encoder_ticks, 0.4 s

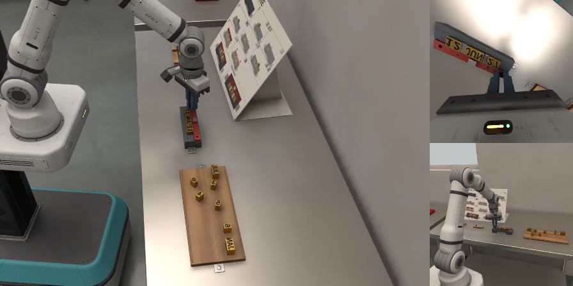R joints -5 22 109 0 49 -39, 549 47 45, 0 0 -100, -70 72 0, 9. Torso joints 406. Base. Camera 663 -1051 955, -3 72 -70, 100 6 3
1986,2302,3284,2049,2607,1605,9,406,0,0,2048

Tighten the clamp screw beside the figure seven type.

1986,2302,3284,2049,2606,2174,0,406,0,0,2048
